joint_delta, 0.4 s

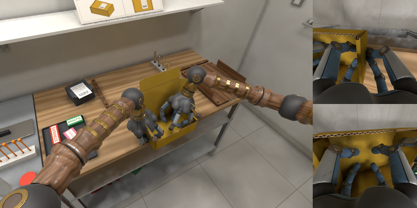R joints 33 56 -75 89 69 -87 3, 720 -36 877, -1 35 -94, 70 68 24, 56, tips 0 -36 176, 41 0 179, 0 40 179, -36 1 177. L joints 40 78 -99 95 84 -72 12, 704 115 880, 1 -21 -98, -73 66 -15, 32, tips 0 14 176, 37 -4 176, 4 -37 176, -12 3 175. Torso joints 345. Base. Camera 263 338 1607, 60 -36 -72, -49 -87 3

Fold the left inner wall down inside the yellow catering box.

R503492498499496511493505t500495502i500500500m500500500r495499502 L541465520504521534449479t500484490i481508492m492518491r522495485 B500500500
